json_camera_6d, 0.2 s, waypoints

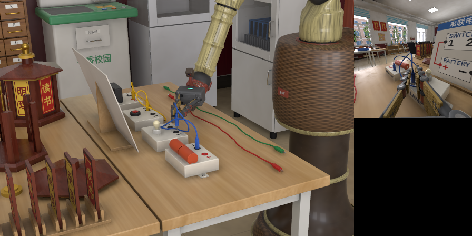R 3 -12 1599, -29 42 -86, -96 -8 28, 12. Camera 1407, -3 -94 -35
{"arm": {"position": [0.003, -0.012, 1.599], "rotation": [-0.048, -0.905, -0.423, -0.957, -0.080, 0.280], "gripper": 0.012}}

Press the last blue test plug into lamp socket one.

{"arm": {"position": [0.000, -0.007, 1.588], "rotation": [-0.049, -0.904, -0.424, -0.957, -0.080, 0.280], "gripper": 0.000}}
